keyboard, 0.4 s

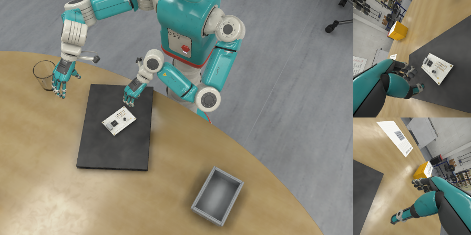R -268 834 557, 0 100 0, -49 0 -87, 63, tips 10 -8 81, 14 69 82, 3 70 83, -8 70 80, -19 69 68. L -101 963 599, 0 99 -10, 81 6 58, 18, tips 10 -17 82, 14 -45 83, 3 -45 83, -8 -45 80, -18 -46 72. Camera 1096, 4 87 48, 100 -5 0

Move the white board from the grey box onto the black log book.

esc
